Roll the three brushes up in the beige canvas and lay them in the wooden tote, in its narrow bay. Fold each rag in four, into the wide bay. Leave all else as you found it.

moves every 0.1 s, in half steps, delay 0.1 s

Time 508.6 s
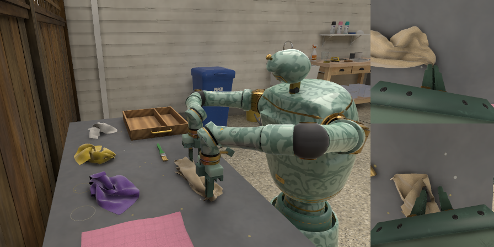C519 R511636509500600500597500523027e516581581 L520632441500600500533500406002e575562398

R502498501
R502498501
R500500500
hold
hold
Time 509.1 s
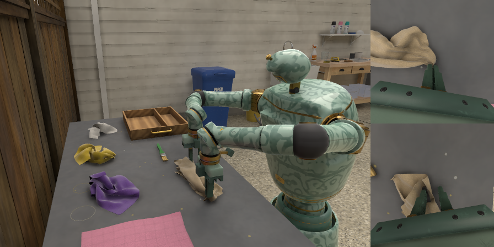C519 R511636509500600500597500523027e516581581 L520632441500600500533500406002e575562398

hold
hold
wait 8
R502496501
R502492501
R500486500
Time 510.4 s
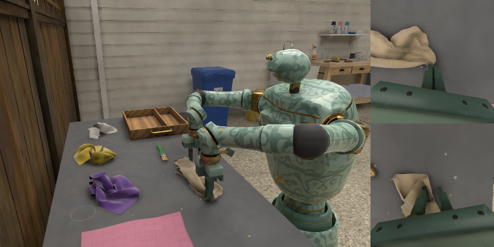C519 R511635509500600500597500523028e516581581 L520632441500600500533500406002e575562398

R498484499502500501500
R496486499
R492490499
R488494498
R486498497
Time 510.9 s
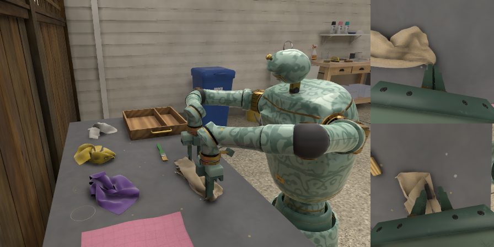C519 R509632509500600501597500523028e516579581 L520632441500600500533500406002e575562398

R489500496
R493500497
hold
hold
R500498500
hold
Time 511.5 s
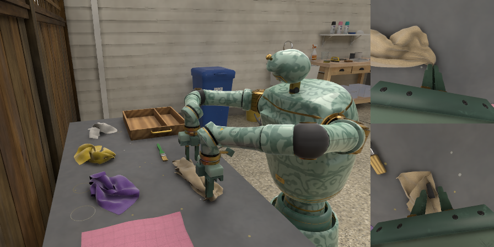C519 R507632508500600501597500523027e515579580 L520632441500600500533500406002e575562398

hold
hold
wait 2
R502502501
R502504501
R500506500
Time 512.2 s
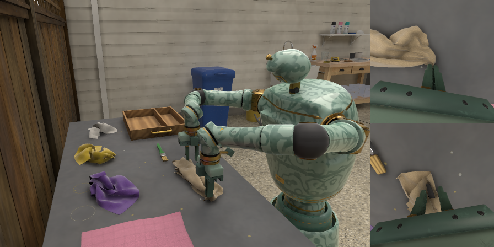C519 R507633508500600501597500523027e515579580 L520632441500600500533500406002e575562398

R500506500
R502506501
R502506501
R500506500
R500506500
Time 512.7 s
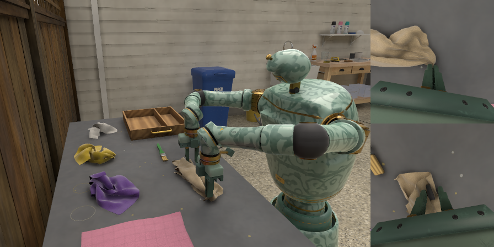C519 R507635508500600501597500523027e515580580 L520632441500600500533500406002e575562398

R502508501
R502508501
R500508500
R500506500
R502504501
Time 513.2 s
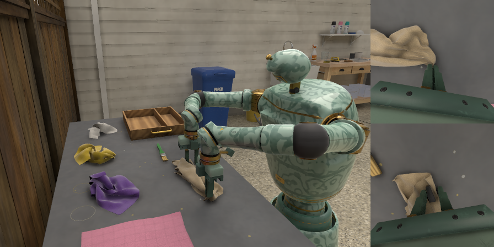C519 R507637508500600501597500523027e515582579 L520632441500600500533500406002e575562398

R502502501
hold
hold
hold
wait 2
R500500500498500499500
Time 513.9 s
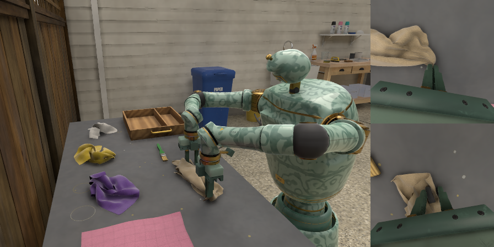C519 R507637508500600501597500523027e515582580 L520632441500600500533500406002e575562398

hold
hold
R502498501
hold
R502498501500500500496
R500500500
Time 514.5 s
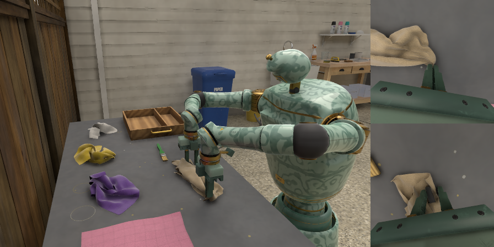C519 R507637508500600500597500523027e515582580 L520632441500600500533500406002e575562398

R498500499499500502495
R496498499
R496498500500500500496
R496498500
R496500499
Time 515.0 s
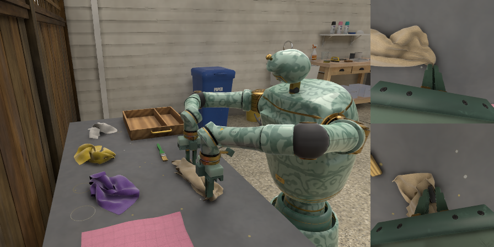C519 R506637508500600500597500523016e515582580 L520632441500600500533500406002e575562398

hold
hold
hold
hold
R502498501500500500494
hold
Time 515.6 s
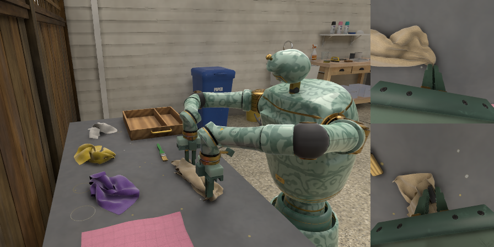C519 R505637508500600500597500523015e515583579 L520632441500600500533500406002e575562398

hold
hold
R500500500499500502495
hold
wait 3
R501498503
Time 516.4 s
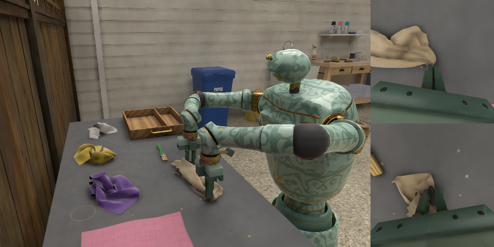C519 R505637508500600499597501523014e515583580 L520632441500600500533500406002e575562398

R500498504
R500498506
R499496508
R500496511
R499496513
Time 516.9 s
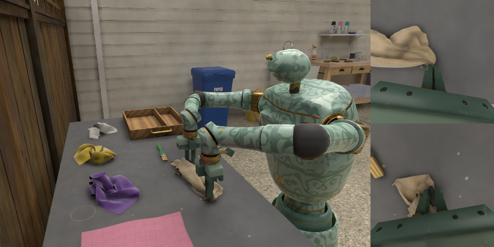C519 R505637509500600499597501523014e516583581 L520632441500600500533500406002e575562398

R498496512501500498500
R498494512
R498496512
R500496511
R500496511
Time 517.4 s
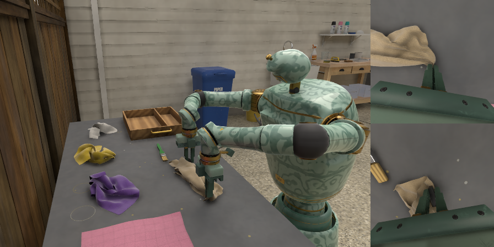C519 R504636512501600500597500523014e516582583 L520632441500600500533500406002e575562398

R498494512
R498496512
R498496512
R500496511
R498496512
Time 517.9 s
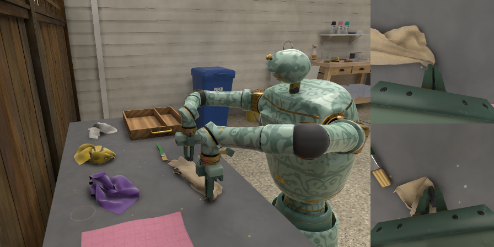C519 R504636515501600500597500523014e517582586 L520632441500600500533500406002e575562398

R498498512
R498498512
R498498510502502501500
R498498512
R498500512
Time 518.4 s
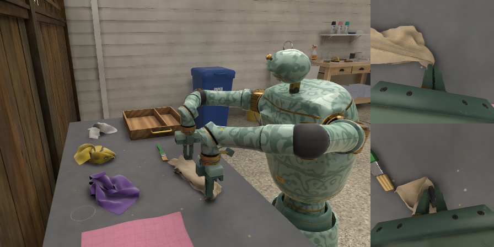C519 R503635518500600500597500522014e518581588 L520632441500600500533500406002e575562398

R499500513
R499498513
R498498512
R498498512
R498498512
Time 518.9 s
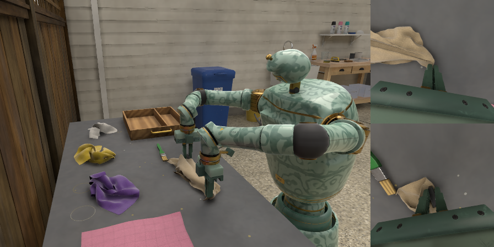C519 R502635521500600500597499522014e519581591 L520632442500600500533500406002e575562398

R497498514
R497498514
R498500512
R498498512
R497498514
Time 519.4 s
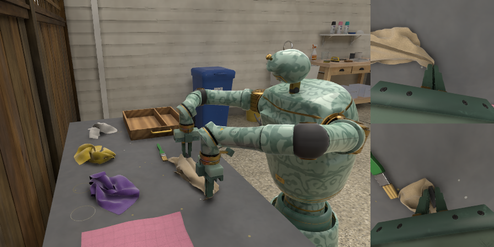C519 R501635523501600500597499522014e520582593 L520632442500600500533500406002e575562398

R497498514
R497500514
R497498514
R497498514
R497498514
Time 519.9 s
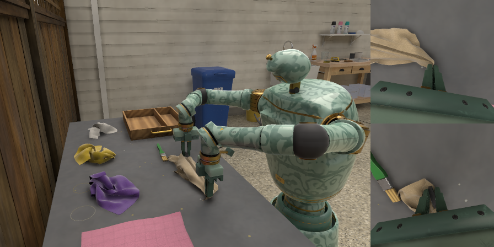C519 R500635526501600500597499522014e521582596 L520632442500600500533500406002e575562398

R496500516
R496500516
R496498516
R496498516
R496498516
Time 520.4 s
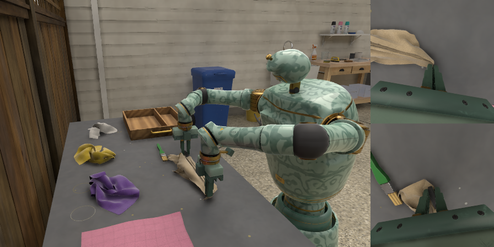C519 R500635529501600500597499522014e522582598 L520632442500600501533501406002e575562398

R497500518
R496500516
R497500514
R498500512
hold
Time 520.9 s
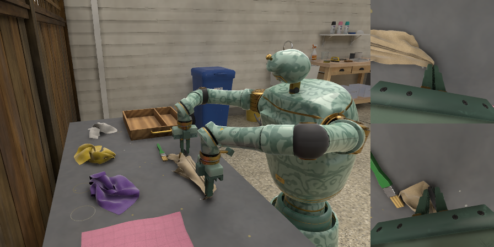C519 R499635531501600499597499522014e523582600 L520632442500600501534501406002e575562398

hold
R499500502502500501496
hold
R502498501500500500496
hold
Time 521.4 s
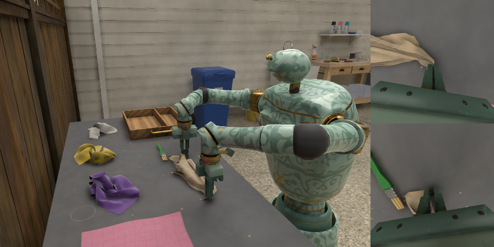C519 R499635532501600500597499522011e523582600 L520632441500600500533500406002e575562398

hold
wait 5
R499498502
R500498506
R498498510
R498500510
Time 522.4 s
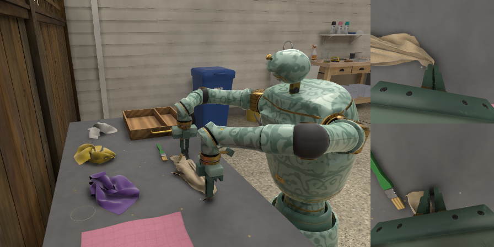C519 R499635533501600500597499522011e524582601 L520632441500600500533500406002e575562398

R498500510
R498498512
R499498515
R499498515
R498500512
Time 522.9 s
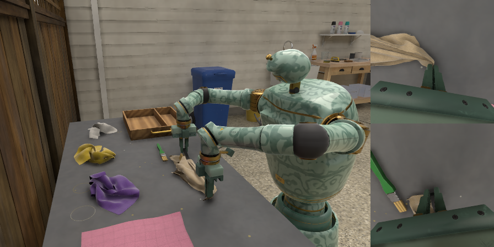C519 R498635536501600500597499522011e525582603 L520632442500600500533500406002e575562398

R498500512
R498498512
R499498513
R498498512
R498498512499498502500
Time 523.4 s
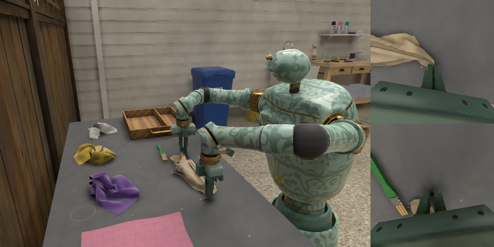C519 R497635539501600500597499522011e526582605 L520632442500600500533500406002e575562398

R498498512
R499498513500500500500
R498498512
R498498512
R498500512
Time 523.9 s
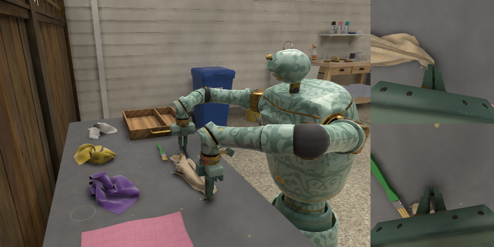C519 R496635542500600500597500523011e527582607 L520632442500600500533500406002e575562398

R499500513
R497498514
R497498514
R498498512
R499500513
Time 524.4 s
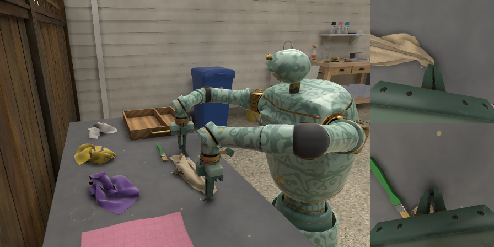C519 R495635545500600500597500523011e529582609 L520632442500600500533500406002e575562398

R499500513
R498500512
R498498512
R497498514
R499498515
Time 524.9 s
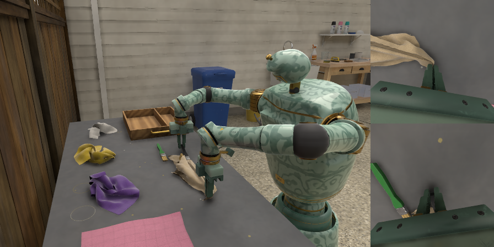C519 R495635547501600500597500523011e530582611 L520632442500600500533500406002e575562398

R499500515
R497500514
R496500516
R496498516
R496498516
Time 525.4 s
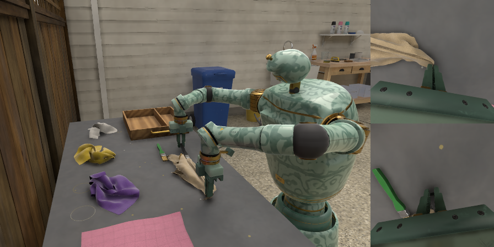C519 R494635551501600499597499523011e532582613 L520632442500600501533500406002e575562398

R496498516
R497500518
R497500518
R495498519
R495498519
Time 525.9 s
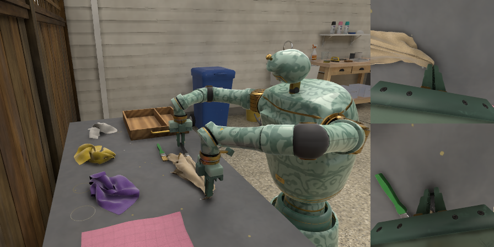C519 R494635553501600499597499523011e533582614 L520632442500600501534501406002e575562398

R495498519
R495500519
R497498518501500503497
R500498511
R500498506
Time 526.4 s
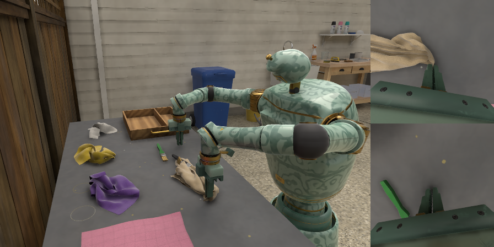C519 R492635557500600500597500523005e535582616 L520632441500600500533500406002e575562398

hold
hold
hold
R500494496500498500507
R498490489500494500515
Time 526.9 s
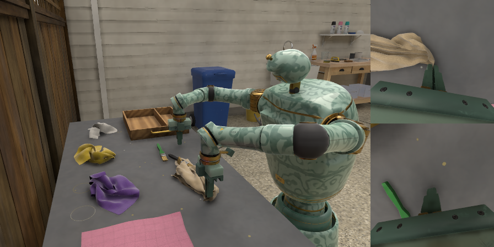C519 R492635558500600500597500523000e535582617 L520632441500600500533500406002e575562398

R498484476500486500500
R496478466500482500510
R493474457500478500500
R491476452500476500503
R489482449500476500500
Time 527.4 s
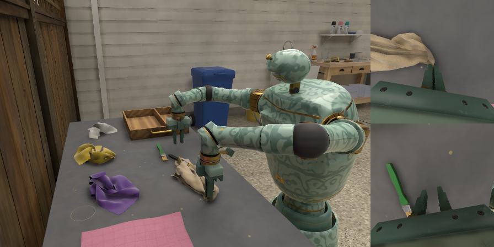C519 R491630550500600500593500537028e531581612 L520632441500600500533500406002e575562398

R487490450500480500500
R487496450500480500500
R486498452499482502500
R486500452499482502500
R486500452500482500500
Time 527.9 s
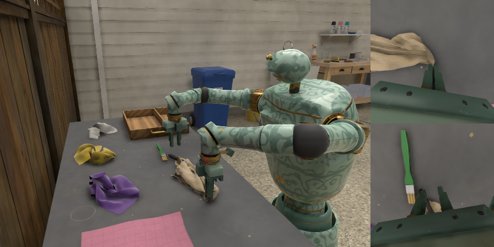C519 R487628535500600500583500555028e522581598 L520632441500600500533500406002e575562398

R487500456500484500500
R488500463499486502500
R493500474499490502500
R496500483499494502500
R497498492500496500500
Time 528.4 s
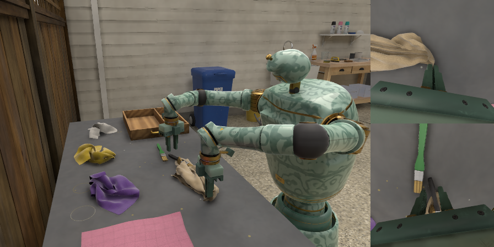C519 R484629527500600500577500564028e519582591 L520632441500600500533500406002e575562398

hold
hold
hold
R504504500
R505510498499500502497
R508516497
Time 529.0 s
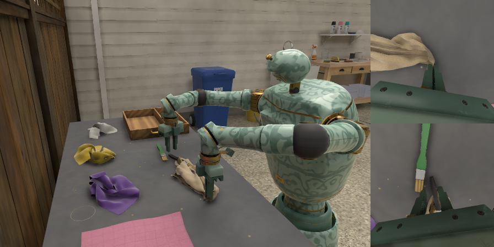C519 R484629526500600500576500565028e518582590 L520632441500600500533500406002e575562398

R508518497
R507518498500502500500
R507512498
R504506500
hold
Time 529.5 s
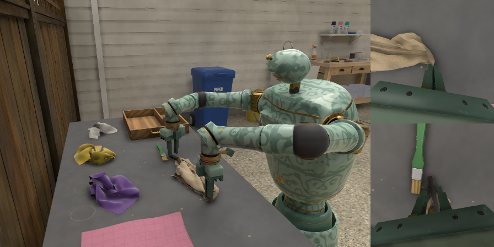C519 R486634525500600500577500564025e519585590 L520632441500600500533500406002e575562398

hold
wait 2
R500500500
R500504500
R500506500
R502506501
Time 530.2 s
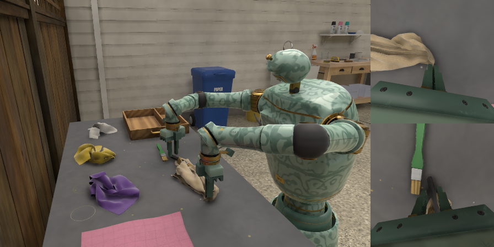C519 R485635526500600500577500564025e519586590 L520632441500600500533500406002e575562398

R502506501
R502508501500498500500
R500508500
R500506500
R500506500
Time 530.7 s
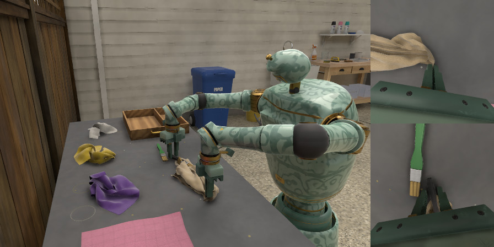C519 R485637526500600500576500565025e519587590 L520632441500600500533500406002e575562398

R500506500
R502506501
hold
R502500501
hold
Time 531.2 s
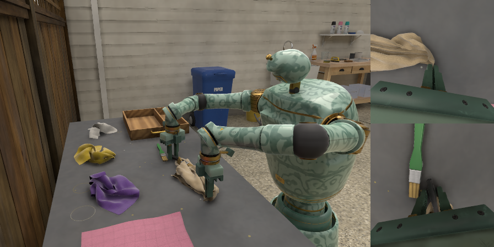C519 R485638526500600500576500565025e519588590 L520632441500600500533500406002e575562398

hold
R500498500500500500492
hold
R502498501500500500492
hold
hold
